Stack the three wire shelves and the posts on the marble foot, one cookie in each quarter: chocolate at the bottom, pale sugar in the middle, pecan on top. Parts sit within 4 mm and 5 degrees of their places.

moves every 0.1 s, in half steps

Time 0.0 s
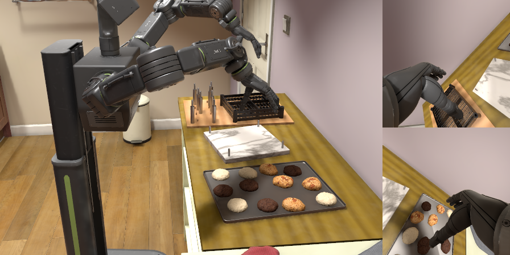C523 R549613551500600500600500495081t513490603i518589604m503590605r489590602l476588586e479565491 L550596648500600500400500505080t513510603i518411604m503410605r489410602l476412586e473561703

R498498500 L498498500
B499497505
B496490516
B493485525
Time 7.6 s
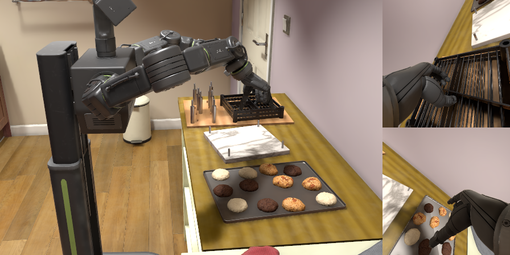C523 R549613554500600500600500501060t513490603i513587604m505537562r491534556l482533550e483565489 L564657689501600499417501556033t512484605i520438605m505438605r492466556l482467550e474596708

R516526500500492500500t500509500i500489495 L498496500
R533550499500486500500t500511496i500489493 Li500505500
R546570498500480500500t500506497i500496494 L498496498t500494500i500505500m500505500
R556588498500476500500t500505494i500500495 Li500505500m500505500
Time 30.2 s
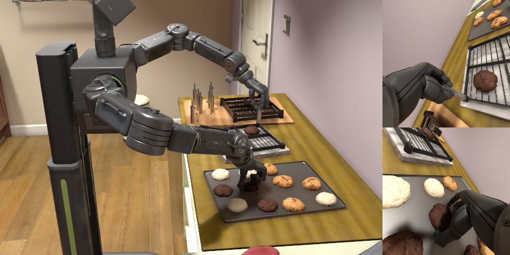C523 R543670532499600500578500563042t513502600i513577600m505537562r492534555l483533550e473597471 L565646641512599497417511554008t513472604i520453604m505448605r491464547l482465543e483588700

L498482502
L496484499
L496490499
hold
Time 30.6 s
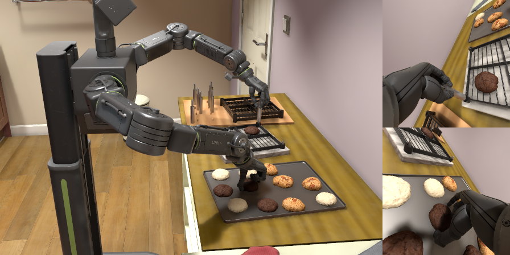C523 R543669532500600500578500563043t513502600i513577600m505537562r492534555l483533550e473597471 L565644641512599497417511555008t512471604i520453604m505448605r491464547l482465543e483587700

hold
hold
hold
L498498502499500496500
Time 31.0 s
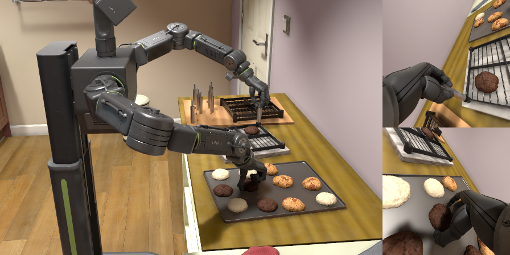C523 R543669532499600500578500563043t513502600i513577600m505537562r492534555l483533550e473597471 L565644641512599497417511555008t512471604i520453604m505448605r491464547l482465543e483587700

L498500502500500492500
L498502502501500488500
L496504499501500486500
L496506499499500485500
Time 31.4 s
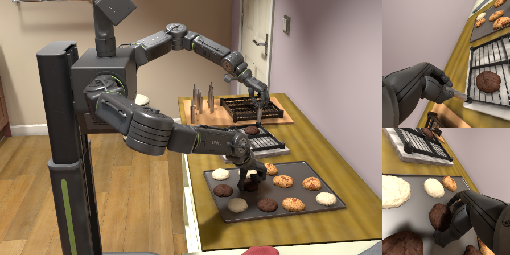C523 R543669532499600500578500563043t513502600i513577600m505537562r492534555l483533550e473597471 L565645641518598497418517555008t512471604i520453604m505447605r491464547l482465543e482588701

L496508499498500489500i499501500m500512494
L498514500499500494500
L498518500
R498498500 L498522500500500498500
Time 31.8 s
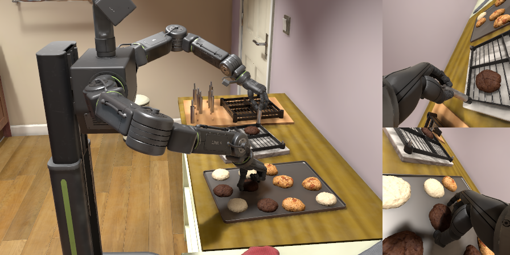C523 R542669532500600500578500563043t513502600i513577600m505537562r492534555l483533550e473597471 L565647641522597497419520555008t512471604i520453605m507447605r491464547l482465543e481589702

L498522500m498511495
L500522502
hold
Lt501488496m499512494
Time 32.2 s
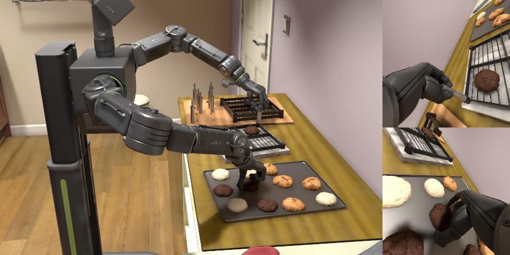C523 R542669532500600500578500563043t513502600i513577600m505537562r492534555l483533550e473597471 L565648640523597497419521555008t511471604i519453605m505447605r491464547l482465543e482590702

hold
hold
R500506502t500502498i500497497 L502504502t501492497m500510496
R500512502t500505494i500495494 L502498502t500497499i500501500m500503499
R500514502i500495494 L502494502t500501500i500499500m500499500
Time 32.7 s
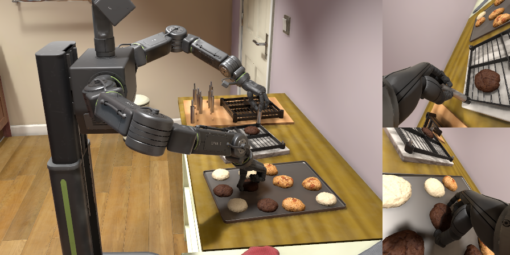C523 R542670532500600500578500563039t513504598i513574597m505537562r492534555l483533550e474597472 L565648641522597497419520555009t511471603i519453605m504446605r491464547l482465543e482590702

R498510500t500504495i500496494 L500492502t500501500i500498500
R498506500t500501500i500499501 L498480502t500502500i500497500m500499500e501484496
Rt500503503i500496502m500500499r500500499 L496460501t500502500i500497500m500498500
Rt500504503i501495502m500500497r500500497l500500498 L494430501t500505500i500493500m500494500r500501501l500500501
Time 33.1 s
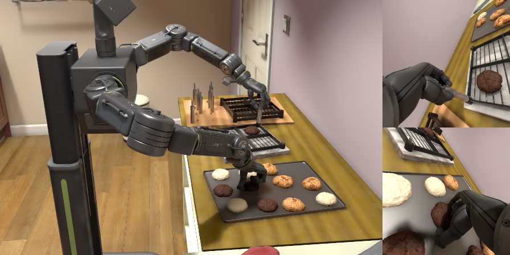C523 R543671532500600500578500563036t513506594i512572595m505537562r492534555l483533550e474598472 L565645641522597497419520554014t511474604i519450605m504444605r491464547l482465543e481588702

R496502499t500505501i501494499 L489408502500502500500t501506500i500492500m501495500r500503503l501502502
R496500499m500500497l500500498 L461412510501508504500t501505501m501498500r500500504l500502504
R498494500m500500497r500500498l500500498 L426432518503516507500t501503501m501501500r500501503l500501503
R498480502r500500498 L396464526504522509500i500498500r500500505l500500502
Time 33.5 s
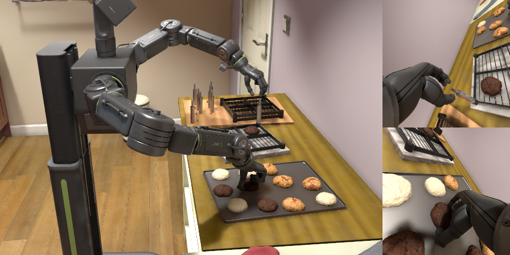C523 R543671532499600500578501563034t513507595i513571594m505537558r492534552l482533547e473597472 L560631642521598497420519557025t512479604i519442605m505440605r491465550l482467546e475584705

R496462509 L380492531506526512500l501500501e417516551
R493442531500496498500m500500498r500501498l500501498 L372510533505528513500r500500504l501500501e413526548
R491430557500490500500 L369518534505528513500r500500502l500500501
R489436588500486500500e537466527 L369520534505528513500l500500501
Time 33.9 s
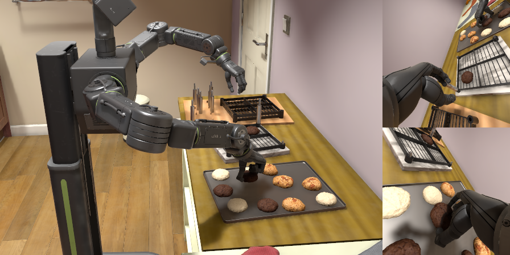C523 R542663536500600500576500564034t513507595i513571594m505537555r492534550l482534545e474595472 L539631648514599497429512569026t512480605i519441605m505441605r491466555l482467548e460588714

R486448610500482500500e554468541 L371522535505528515500l500500501
R483462623500480500500e564472551 L371522535505528515500l501500501
R483470629500478500500e572476563 L372522533505528515500l501500501
R483476631500478500500e573478569 L376520532505526513500l500500502
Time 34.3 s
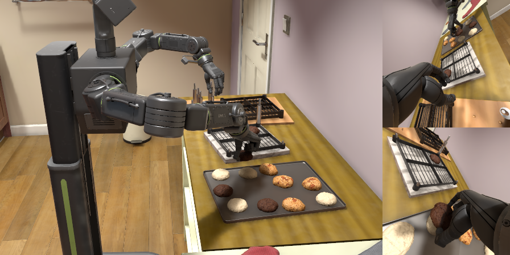C523 R540655556500600500569500573034t513507595i513571594m505537555r492534550l482534545e484590480 L518635654507600498440505580026t512480605i519441605m505441605r491466555l482467549e444597719

R481478631500478500500e571478577 L385518528503524513500
R481480631502478498500 L407514522504520511500l500500501
R481480631502478498500 L431510515502514509500
R483488631502478500500 L461506510
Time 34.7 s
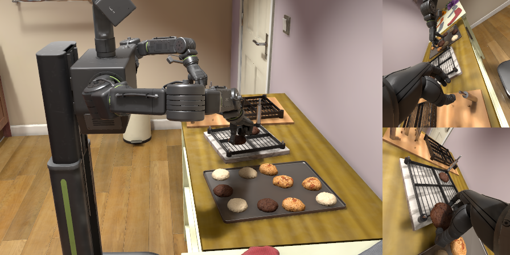C523 R537652578500600500559500581034t513507595i513571594m505537555r492534550l482534545e495587493 L501637658501600500450501587026t512480605i519441605m505441605r491466555l482467550e430606719

R483496629502478500500e559496603 L481504504501504504500
R481512629500478500500
R482524627500480498500
R482534619502482498500
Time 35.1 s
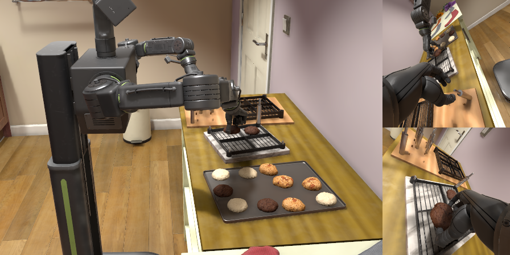C523 R535653601499600499548501588034t513507595i513571594m505537555r492534550l482534545e505587511 L499638659500600500451500587026t512480605i519441605m505441605r491466555l482467550e429606719

R485540605502482498500
R488538581502486498500e522528577
R492530556502490498500
R495518530
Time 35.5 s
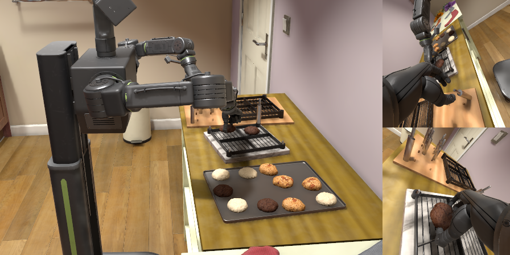C523 R532659616500600500540501592034t513507595i513571594m505537555r492534550l482534545e509592525 L499638659499600500451500587026t512480605i519441605m505441605r491466555l482467550e429606719

hold
hold
hold
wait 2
R497498495 L498498498
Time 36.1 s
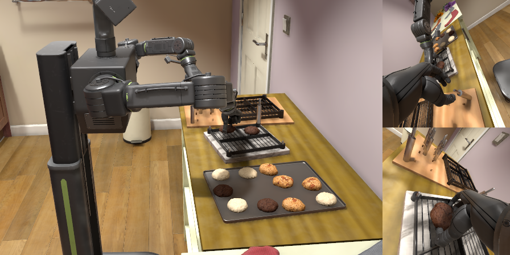C523 R532660618500600500539500592034t513507595i513571594m505537555r492534550l482534545e510592527 L499638659499600500451500587026t512480605i519441605m505441605r491466555l482467550e429606719

L499498496
R497498495
hold
hold
hold
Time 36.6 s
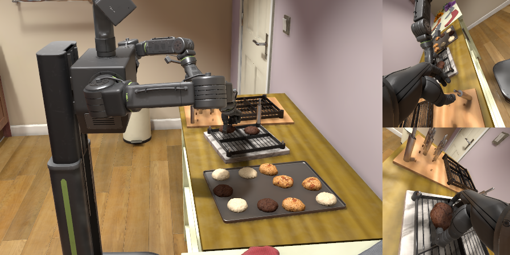C523 R532660618500600500539500592034t513507595i513571594m505537555r492534550l482534545e510592526 L499638659499600500451500587026t512480605i519441605m505441605r491466555l482467550e429606719

R497512497 L495510495500500498500
R497524497 L494522492
R497530497 L494538492
R498528498 L497548495
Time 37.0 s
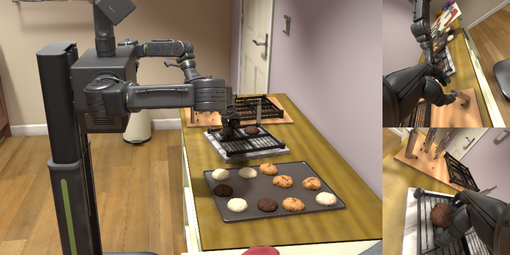C523 R532664618500600500539500592034t513507595i513571594m505537555r492534550l482534545e510594527 L499642658500600500452500587026t512480605i519441605m505441605r491466555l482467550e428606719

R498518500 L498552498
Rt501505499i500496500r499501499 L498550498
L497540497
L497530497
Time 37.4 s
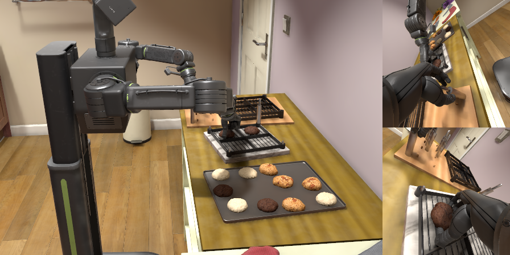C523 R532666618500600500539500592034t513507595i513571595m505537555r491535549l482534545e510596527 L499650658500600500452500587026t512480605i519441605m505441605r491466555l482467550e428606719

R498502498 L498518498
hold
hold
hold
R498498498t500503500i500497500 Lt501497500i500501500m500502500
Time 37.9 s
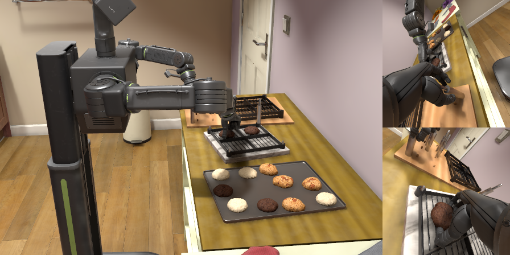C523 R532666618500600500539500592034t513507595i512571595m505537555r491535549l482534545e510596527 L499652658500600500451500587026t512480605i519441605m505441605r491466555l482467550e428606719

R498496498t500501500i500499500 L498500500t501494500i500507500m500505500
R498494498t500499501i500500501 Li500509500
R498492498t500499502i500501502 Lt500495500i500504500m500505500
R497490497t500499502i500502503 Lt500495500i500504500m500505500
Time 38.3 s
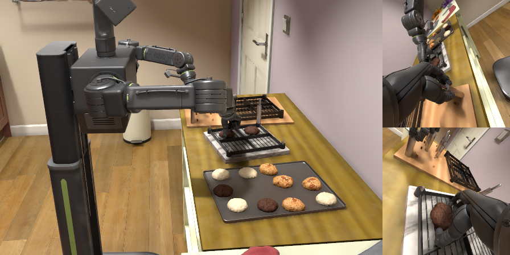C523 R532665618500600500539500592037t513505596i512572596m505537555r491535549l482534545e510596527 L499652658500600500451500587014t513474605i520448605m505447605r491466555l482467550e427607719

R497488497t500498504i500503504 Lt500499500i501500500m500501500
R498476498t500498503i500503504m500500502r500500501l500500501 L498494498t500494498i500503499m500502499l500500499
R497458493t500497502i500503502m500500504r500499504l500500502 L499488496t501489496i499505499m500504498r500500498l501500498
R496436472t500498501m500500505l500500503e490456471 L502476490t501486495i499506498m499506497
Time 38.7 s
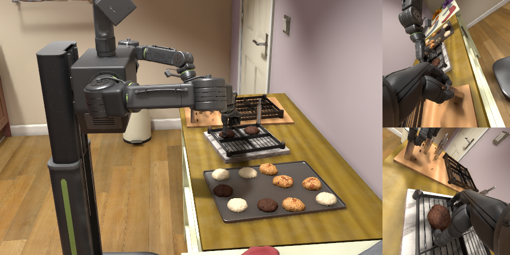C523 R532660617500600500540500592041t513503599i512576600m505537558r491535551l482534546e510594526 L499651658500600500451500587011t513471604i520449605m506447605r491466554l482467549e428606719

R492426445m500500505r500500503 L506466481t501490496r500500497l501500498
R488444409r500500502 L518458455500498500500t500492498m500506498l501500498
R484470380r500500502l500500501 L535456428500496500500r500500498
R482492361m500500501l500500501e451492378 L548462404500494500500t500489497m500506498r500500498l500500498
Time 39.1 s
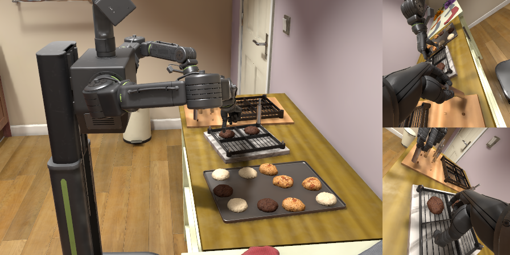C523 R530652602501600501540499592042t513502600i512577600m505537562r491534554l481534548e506587513 L503645650500600500450500587010t513472604i520450605m505448605r492466552l483467547e435603720

R483502355 L555470391500492500500t501487496i499506499r500500498l500500498e636424479
R481504354r500499501 L555478389t501486495i499506498m500507497r500500498e636420467
R479504356l501500501 L550482396498494498500m500507497r500500498l500500498
R479506356498498502500 L539486417498494498500r500499498l500499498
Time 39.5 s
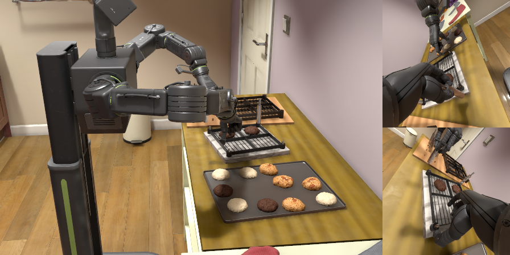C523 R528652578501600501540499592042t513502600i512577600m505536562r491534555l482534549e494587492 L513641632500600501447499585009t513471604i520450605m505448605r492467549l482467544e458590715

R479506356 L528490439
R479508356l500499501 L514494464
R479510356e394528415 Lt500490497i499505499m500506498r500499499l500499499
R480518358e392528425 L501498496t500492497i499504499m500505498
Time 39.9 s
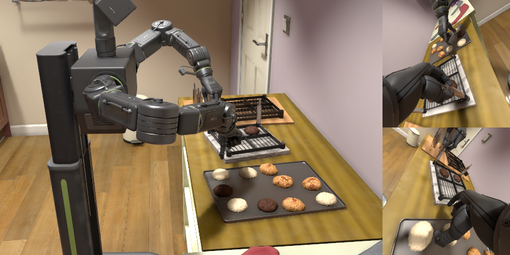C523 R525654554500600500539499592042t513502600i512577600m505536562r491533555l482533550e477592475 L515640626500600500446500584009t513471604i520450605m505448605r492465548l482466543e467586710

R480526360e397530440
R483532367e406534452 Lr500499499
R483536375e416528465
R486532398
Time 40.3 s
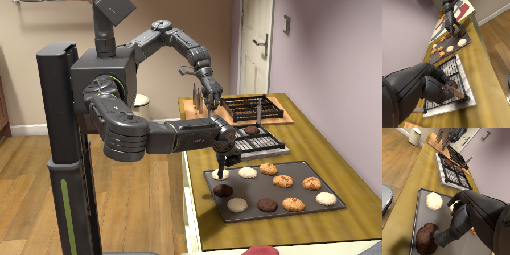C523 R522659532500600500539500592042t513502600i512577600m505536562r491533555l482533550e461597465 L516640626500600500446500584010t513472604i520450605m505448605r492464547l482465542e467586710

R490524426
R493514459
R496506481
hold
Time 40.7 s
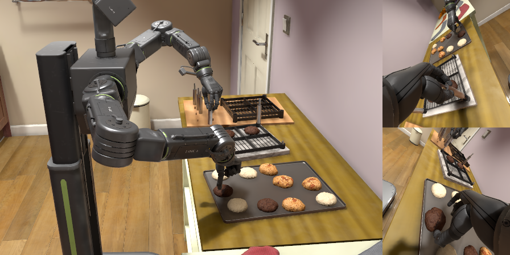C523 R522662524500600500539500592042t513502600i512577600m505536562r491533555l482533550e455599463 L516640626500600500446500584010t513472604i520450605m505448605r492464547l482465542e467586710

hold
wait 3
R497498503
L498498502
R497498503
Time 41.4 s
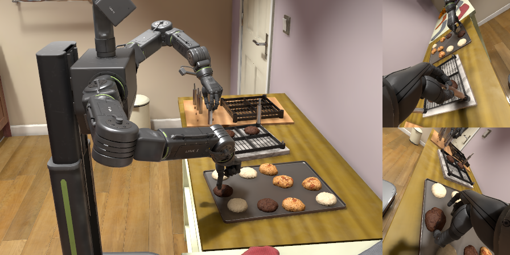C523 R521662524500600500539500592042t513502600i512577600m505536562r491533555l482533550e455599463 L516640626500600500446500584010t513472604i520450605m505448605r492464547l482465542e467586710

hold
L498500502
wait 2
R500508500 L497506503496500499500
R500520500 L497512505495500497500
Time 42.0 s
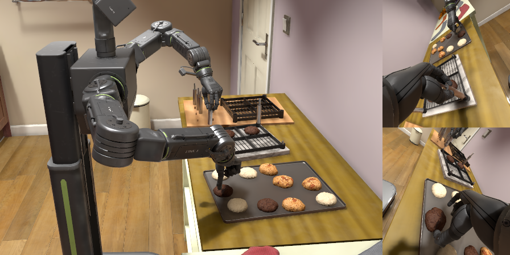C523 R522662525500600500539500592042t513502600i512577600m505536562r491533555l482533550e455599463 L516641626501600499446501584010t513472604i520450605m505448605r492464547l482465542e467586711

R500530500 L497518505
R500534500 L497522503
R500532500 L496524501
R498526498 L498524502
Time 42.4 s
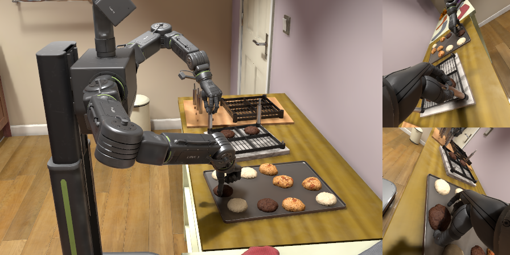C523 R522668525500600500539500592042t513502600i512577600m505536562r491533555l482533550e456600464 L515645627502600498446503584010t513472604i520450605m505448605r492464547l482465542e466588711

R498516500 L498518502
L498508502
hold
Lt500490497i499505498
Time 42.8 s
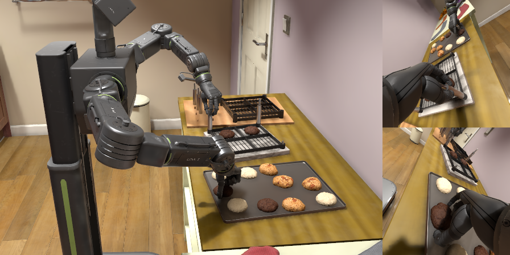C523 R522669524500600500539500592042t513502600i512577600m505536562r491533555l482533550e457601464 L515646627502600498446503584010t513472604i520451605m505448605r492464547l482465542e466589711

Lt500489497m500506497
Lt500487496i498506498m500507497
R498502500t500504494i501495494 Lt500493498i499503499m500503499
R498506500500500498500t500505494 L498498500t501500500i500499500m500500501
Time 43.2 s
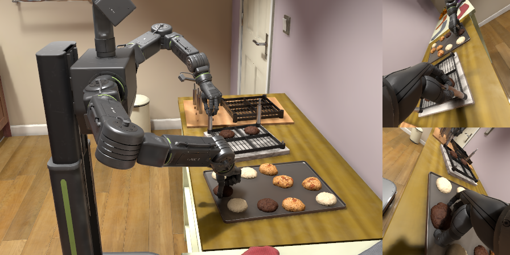C523 R522670524500600500539500592038t513504597i513574597m505536562r491533555l482533550e457601464 L515646627502600498446503584010t513472604i520451605m506448605r492464547l482465542e466589711

R498510500t499504494i500496494 L498496500t500501500m500499500
R498510502t500504496i500496496 Lt500502500i500498500m500498500
R498508502t500504497i500495498 L498486502t500502500i500498500m500498500
Rt500502499i500499500 L498470502t500503500i500497500m500497500
